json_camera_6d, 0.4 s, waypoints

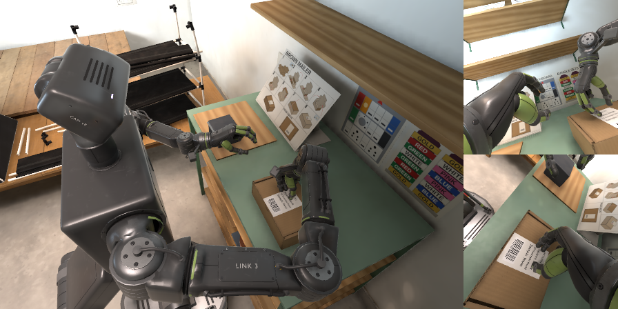R 188 128 860, 11 85 52, -31 -47 82, 33, tips 15 24 124, 24 73 126, 6 71 126, -10 40 66, -22 39 59. L 62 -31 895, 88 41 24, -48 75 46, 40, tips 15 -19 124, 24 -74 125, 6 -74 125, -10 -40 66, -21 -39 59. Base. Camera 1611, -1 -68 -74
{"right": {"position": [0.188, 0.128, 0.860], "rotation": [-0.943, 0.252, -0.216, -0.315, -0.471, 0.824], "gripper": 0.033, "thumb": [0.015, 0.024, 0.124], "index": [0.024, 0.073, 0.126], "middle": [0.006, 0.071, 0.126], "ring": [-0.010, 0.040, 0.066], "little": [-0.022, 0.039, 0.059]}, "left": {"position": [0.062, -0.031, 0.895], "rotation": [-0.003, 0.520, -0.854, -0.475, 0.751, 0.459], "gripper": 0.040, "thumb": [0.015, -0.019, 0.124], "index": [0.024, -0.074, 0.125], "middle": [0.006, -0.074, 0.125], "ring": [-0.010, -0.040, 0.066], "little": [-0.021, -0.039, 0.059]}, "base": [0.000, 0.000, 0.000]}

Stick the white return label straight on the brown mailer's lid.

{"right": {"position": [0.189, 0.128, 0.843], "rotation": [-0.943, 0.252, -0.217, -0.315, -0.471, 0.824], "gripper": 0.031, "thumb": [0.015, 0.024, 0.124], "index": [0.024, 0.070, 0.126], "middle": [0.006, 0.070, 0.126], "ring": [-0.010, 0.040, 0.067], "little": [-0.021, 0.039, 0.059]}, "left": {"position": [0.061, -0.031, 0.895], "rotation": [-0.004, 0.520, -0.854, -0.474, 0.751, 0.459], "gripper": 0.040, "thumb": [0.015, -0.019, 0.124], "index": [0.024, -0.075, 0.125], "middle": [0.006, -0.074, 0.125], "ring": [-0.010, -0.040, 0.065], "little": [-0.021, -0.039, 0.059]}, "base": [0.000, 0.000, 0.000]}
